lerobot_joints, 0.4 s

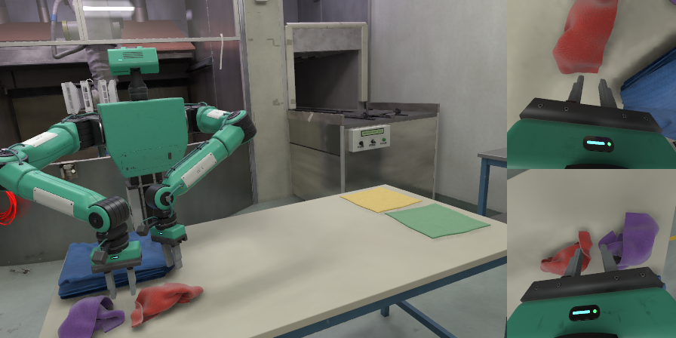R joints 83 31 -100 71 -91 76 -125, 706 -218 909, -2 0 -100, -24 -97 0, 36. L joints 90 2 -115 78 90 -66 12, 600 -63 887, 7 4 -100, -90 -43 -8, 30. Torso joints 702. Base. Camera 1546 -249 1383, -87 44 -23, 46 88 -7
{"right_j1.pos": 83.0, "right_j2.pos": 30.7, "right_j3.pos": -99.9, "right_j4.pos": 71.1, "right_j5.pos": -91.0, "right_j6.pos": 75.8, "right_j7.pos": -125.2, "right_grip.pos": 32, "left_j1.pos": 89.6, "left_j2.pos": 2.3, "left_j3.pos": -115.3, "left_j4.pos": 77.8, "left_j5.pos": 90.1, "left_j6.pos": -66.4, "left_j7.pos": 12.0, "left_grip.pos": 27, "t1.pos": 702.3, "forward.pos": 0.0, "left.pos": 0.0, "turn_left.pos": 0.0}

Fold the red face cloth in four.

{"right_j1.pos": 80.8, "right_j2.pos": 26.7, "right_j3.pos": -100.2, "right_j4.pos": 66.8, "right_j5.pos": -92.1, "right_j6.pos": 73.8, "right_j7.pos": -132.6, "right_grip.pos": 32, "left_j1.pos": 88.0, "left_j2.pos": 1.9, "left_j3.pos": -116.0, "left_j4.pos": 76.9, "left_j5.pos": 88.6, "left_j6.pos": -65.4, "left_j7.pos": 13.6, "left_grip.pos": 27, "t1.pos": 702.4, "forward.pos": -0.2, "left.pos": 0.1, "turn_left.pos": 0.0}
